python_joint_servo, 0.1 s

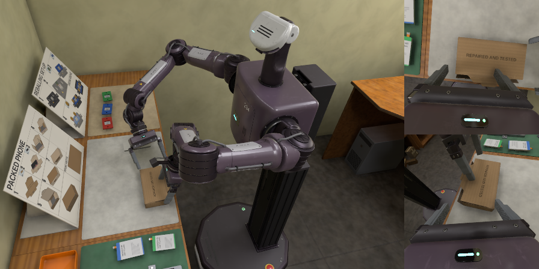R joints 84 55 -107 94 -48 40 -153, 447 -138 54, -22 72 -66, 96 30 0, 110. L joints 104 10 -117 114 -66 -17 11, 421 13 51, 34 0 -94, 0 -100 0, 110. Torso joints 716. Base. Camera 520 741 1006, -23 -70 -67, -96 27 5
right.servo_j([1.467, 0.967, -1.864, 1.634, -0.835, 0.705, -2.663])
right.gripper.move(0.110)
left.servo_j([1.809, 0.182, -2.048, 1.985, -1.153, -0.300, 0.194])
left.gripper.move(0.110)
torso.move(0.716)
base.move(0.000, 0.000, 0.000)

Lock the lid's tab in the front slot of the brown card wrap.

right.servo_j([1.454, 0.969, -1.855, 1.686, -0.819, 0.525, -2.564])
left.servo_j([1.810, 0.180, -2.048, 1.987, -1.155, -0.301, 0.198])
